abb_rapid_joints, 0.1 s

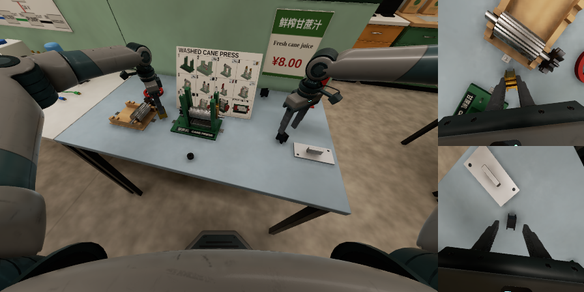R joints 110 50 -116 110 98 -76 29, 572 -297 926, 0 0 -100, -45 89 0, 63. L joints 95 35 -104 69 98 -81 -30, 741 302 889, 0 0 -100, 89 46 0, 27. Torso joints 661. Base. Head 0 52. Camera 131 0 1378, 61 0 -80, 0 -100 0
T_ROB_R: MoveAbsJ [109.7,50.1,-115.8,109.6,98.3,-75.9,28.9], vmax, fine, tool0;
T_ROB_R: g_MoveTo 63.0;
T_ROB_L: MoveAbsJ [95.0,34.7,-104.4,69.0,98.0,-80.5,-29.6], vmax, fine, tool0;
T_ROB_L: g_MoveTo 26.8;
Set_torso [661.3];
Set_base [0.0,0.0,0.0];
Set_head [0.0,52.5];

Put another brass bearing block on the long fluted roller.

T_ROB_L: MoveAbsJ [95.9,34.7,-104.0,69.1,98.4,-81.7,-29.6], vmax, fine, tool0;
T_ROB_L: g_MoveTo 16.6;
Set_base [0.1,0.0,0.0];
